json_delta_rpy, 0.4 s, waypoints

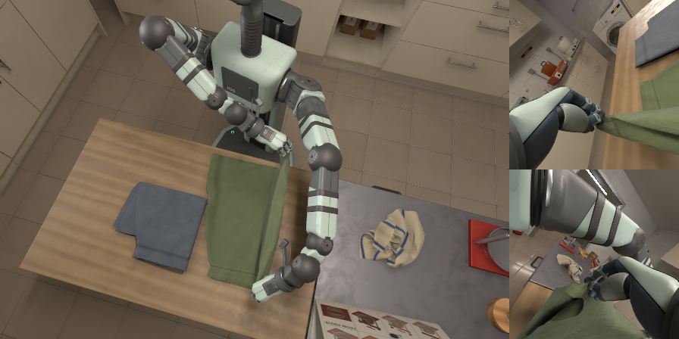R 274 251 270, -13 44 -89, 12 89 43, 0, tips 12 46 100, 20 50 107, 4 33 99, -11 39 102. L 677 378 183, 12 -7 -99, -82 55 -14, 0, tips 12 -40 102, 18 -44 106, 4 -42 105, -10 -38 102. Base. Camera 708 350 1142, -34 -16 -93, -48 88 3

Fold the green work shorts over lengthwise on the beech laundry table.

{"right": {"position": {"x": 10.6, "y": -39.9, "z": -30.0}, "rotation": {"roll": 0.0, "pitch": 1.8, "yaw": 0.5}, "thumb": {"thumb_x": 7.2, "thumb_y": 28.1, "thumb_z": -22.2}, "index": {"index_x": -3.8, "index_y": -30.9, "index_z": -16.4}, "middle": {"middle_x": -0.3, "middle_y": 1.3, "middle_z": 0.3}, "ring": {"ring_x": 0.0, "ring_y": 0.9, "ring_z": 0.0}}, "left": {"position": {"x": 5.7, "y": -31.1, "z": -5.0}, "rotation": {"roll": 0.2, "pitch": -0.2, "yaw": -1.6}, "thumb": {"thumb_x": 7.0, "thumb_y": -34.9, "thumb_z": -26.0}, "index": {"index_x": -3.6, "index_y": 26.0, "index_z": -15.4}, "middle": {"middle_x": 0.6, "middle_y": 12.4, "middle_z": -7.6}, "ring": {"ring_x": 0.1, "ring_y": -1.2, "ring_z": -0.1}}, "base": {"forward": -0.6, "left": 0.3, "turn_left": 0.0}}
